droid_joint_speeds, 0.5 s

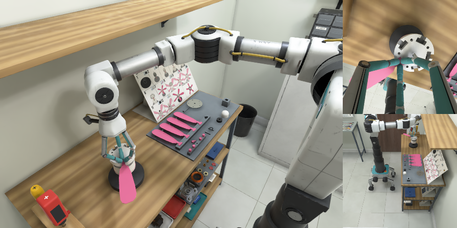R joints 91 -5 -101 59 -84 84 -20, 531 177 957, -2 -4 -100, -12 -99 5, 4, tips 0 -7 199, 8 4 199, -8 5 200. Torso joints 415. Base. Camera 95 470 1544, 47 -63 -61, -80 -60 0

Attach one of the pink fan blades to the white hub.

[0.00, 0.00, 0.00, 0.01, 0.00, 0.00, -0.02, 1.00, 0.000, -0.024, 0.007, 0.026, 0.016, 0.011, -0.027, 0.016, 0.011, 0.000, 0.000, 0.000, 0.000]
